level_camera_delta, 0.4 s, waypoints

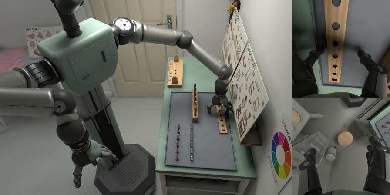R -265 690 361, 0 100 0, 72 0 70, 126, tips 0 -75 145, 23 74 147, 0 74 147, -23 74 147. L 327 1084 907, 2 100 0, -99 2 10, 84, tips 0 51 145, 23 -102 129, 0 -50 147, -23 -102 129. Base. Camera 1114, -9 70 71, 99 12 0

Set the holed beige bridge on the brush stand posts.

R500500500 L500510500500500500499t500500501i500499500m500500500r500500500 B500500500
